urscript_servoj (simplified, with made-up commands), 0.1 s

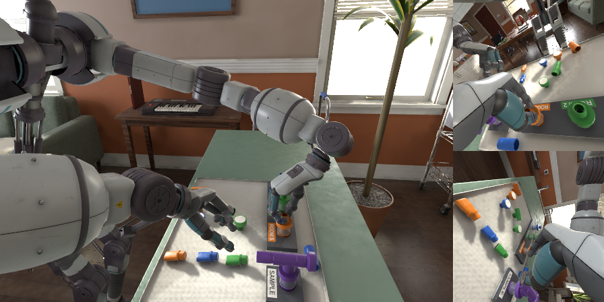R joints 100 73 -104 122 64 -19 -44, 629 -238 148, 64 -1 -77, 1 100 0, 24, tips 21 27 153, 22 89 155, 9 54 93. L joints 97 1 -88 37 112 -97 -119, 770 -83 95, 0 -1 -100, 91 42 0, 7, tips 29 -44 152, 30 -74 154, 5 -70 153. Torso joints 485. Base. Camera 702 -713 592, -14 89 -43, 99 14 -3
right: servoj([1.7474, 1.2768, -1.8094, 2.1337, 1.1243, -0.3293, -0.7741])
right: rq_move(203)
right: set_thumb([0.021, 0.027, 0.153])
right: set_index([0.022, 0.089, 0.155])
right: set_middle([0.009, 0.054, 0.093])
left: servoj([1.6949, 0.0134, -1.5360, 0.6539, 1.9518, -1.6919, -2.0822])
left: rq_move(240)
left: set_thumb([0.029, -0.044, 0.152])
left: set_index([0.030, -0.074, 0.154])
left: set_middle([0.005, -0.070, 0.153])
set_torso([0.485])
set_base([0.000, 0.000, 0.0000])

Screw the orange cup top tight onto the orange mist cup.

right: servoj([1.7438, 1.2770, -1.8054, 2.1374, 1.1140, -0.3315, -0.7645])
right: rq_move(202)
right: set_index([0.022, 0.088, 0.155])
right: set_middle([0.009, 0.054, 0.092])
left: servoj([1.6911, 0.0092, -1.5408, 0.6436, 1.9462, -1.6907, -2.0888])
left: rq_move(255)
left: set_thumb([0.025, -0.061, 0.146])
left: set_index([0.030, -0.061, 0.150])
left: set_middle([0.006, -0.065, 0.151])
set_base([0.000, 0.000, 0.0002])
